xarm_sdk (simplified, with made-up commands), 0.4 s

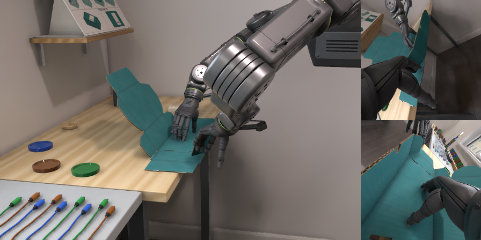R 500 -80 793, 6 2 -100, 6 100 2, 78, tips 11 -6 104, 17 87 105, 3 81 105, -10 90 102, -23 87 86. L 352 132 808, 23 4 -97, -67 73 -13, 81, tips 12 11 103, 17 -86 105, 4 -89 105, -10 -90 102, -23 -87 86. Base. Camera 20 1153 1221, 37 -89 -28, -93 -38 -3
right.set_servo_cartesian([500.3, -80.0, 793.2, 178.8, 3.5, 176.2])
right.set_gripper_position(819)
right.move_thumb(11.2, -6.3, 104.4)
right.move_index(17.3, 87.2, 104.9)
right.move_middle(3.2, 80.7, 104.7)
right.move_ring(-10.3, 89.8, 102.1)
right.move_little(-23.3, 86.8, 86.3)
left.set_servo_cartesian([351.7, 132.3, 808.2, -172.4, 11.0, -135.8])
left.set_gripper_position(850)
left.move_thumb(12.4, 10.5, 103.2)
left.move_index(17.4, -85.5, 105.4)
left.move_middle(3.7, -89.2, 105.1)
left.move_ring(-10.1, -89.6, 102.4)
left.move_little(-23.3, -87.3, 86.1)
base.move(0.0, 0.0, 0.0)

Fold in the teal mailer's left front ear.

right.set_servo_cartesian([499.1, -81.6, 782.2, 179.5, 2.9, 176.4])
right.set_gripper_position(848)
right.move_thumb(12.8, -8.7, 104.1)
right.move_index(17.2, 87.7, 105.0)
right.move_middle(3.2, 89.1, 105.8)
right.move_ring(-10.3, 90.0, 102.1)
right.move_little(-23.2, 87.1, 85.6)
left.set_servo_cartesian([405.2, 109.1, 826.5, -174.5, 12.5, -147.1])
left.move_thumb(12.4, 10.6, 103.4)
left.move_index(18.4, -89.8, 103.9)
left.move_ring(-10.6, -90.3, 102.2)
left.move_little(-23.6, -87.5, 86.1)
base.move(0.0, 0.1, 0.0)
